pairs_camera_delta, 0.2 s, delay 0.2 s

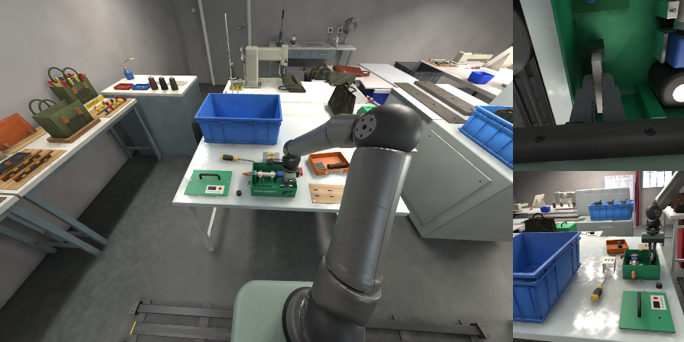R 142 71 821, 0 69 72, 5 -72 69, 7. Base. Camera 704, 0 -69 -72

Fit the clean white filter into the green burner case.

rotation rx=+0.0 ry=+0.0 rz=+0.0 grip=+9
